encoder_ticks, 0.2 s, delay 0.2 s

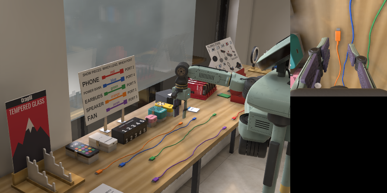R joints 73 108 -82 91 108 -97 112, 703 -219 65, 0 0 -100, -100 1 0, 37. Torso joints 568. Base. Camera -202 1342 830, 55 -76 -35, -80 -59 1
2877,3279,1117,3088,3282,940,3317,37,568,0,0,2048

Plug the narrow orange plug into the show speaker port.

2878,3278,1106,3094,3280,953,3317,25,569,0,0,2048
